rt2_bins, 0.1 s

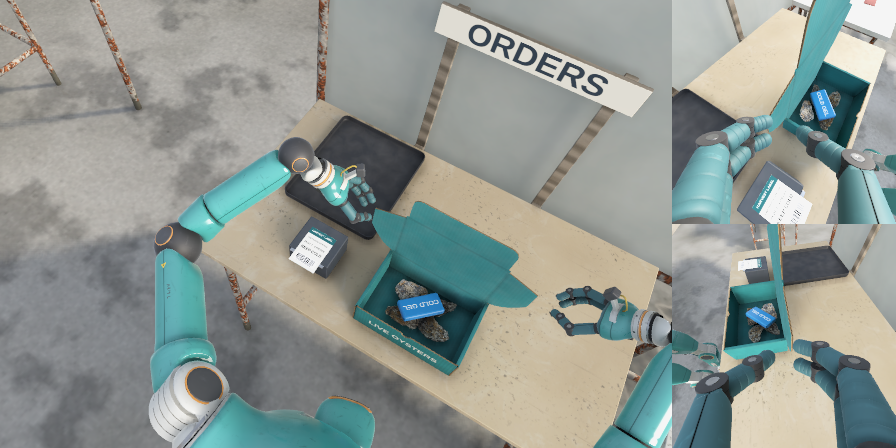R 605 -243 1069, 7 74 -67, 99 -10 0, 19, tips 0 -18 144, 12 18 146, -12 18 146. L 575 223 1075, 34 -58 -74, -85 -52 2, 26, tips 0 22 145, 12 -21 147, -12 -21 147. Base. Camera 8 -4 2031, 44 24 -86, 55 -84 5

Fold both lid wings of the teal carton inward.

0 132 131 128 126 127 132 203 128 128 128 128 128 128 128 128 128 134 133 129 125 124 105 202 128 128 128 128 128 128 128 128 128 128 128 128
